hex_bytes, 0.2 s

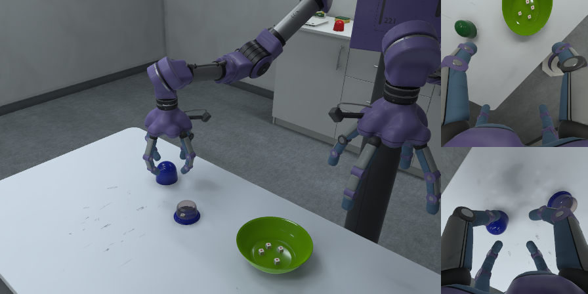R -141 644 1040, 0 100 0, -62 0 -78, 91, tips 0 -55 179, 55 0 179, 0 56 179, -55 0 179. L 331 468 692, 0 100 0, -66 0 75, 195, tips 0 110 179, 110 0 179, 0 -110 179, -110 0 179. Camera 742, 1 49 87, 100 -1 0

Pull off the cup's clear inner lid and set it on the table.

9DF911828800800800897800800800800800800800800800800800800801800800800800800000800800800800800800800800800800800800
